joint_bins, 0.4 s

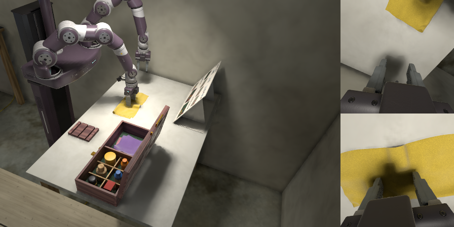R joints -40 50 31 74 0 24 38, 390 88 22, 0 0 -100, 4 -100 0, 64. L joints 20 34 6 125 0 15 -90, 365 300 142, 0 0 -100, -94 -34 0, 44. Torso joints 764. Base. Camera 972 -1059 1060, -20 73 -66, 93 35 11

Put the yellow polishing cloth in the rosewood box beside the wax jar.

127 129 127 127 128 129 129 151 128 128 128 128 128 128 128 121 128 128 128 128
